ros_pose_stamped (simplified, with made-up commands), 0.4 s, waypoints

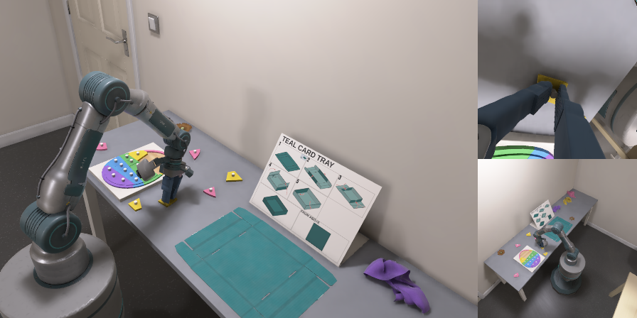R 443 -118 771, -31 5 -95, -94 15 31, 11. Base. Camera -512 -773 1768, 76 29 -57, 39 -92 5
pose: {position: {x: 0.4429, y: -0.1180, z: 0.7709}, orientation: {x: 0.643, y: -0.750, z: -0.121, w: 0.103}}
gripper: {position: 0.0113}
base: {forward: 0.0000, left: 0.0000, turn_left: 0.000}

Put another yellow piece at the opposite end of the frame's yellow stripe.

pose: {position: {x: 0.4433, y: -0.1181, z: 0.7826}, orientation: {x: 0.642, y: -0.750, z: -0.121, w: 0.103}}
gripper: {position: 0.0072}
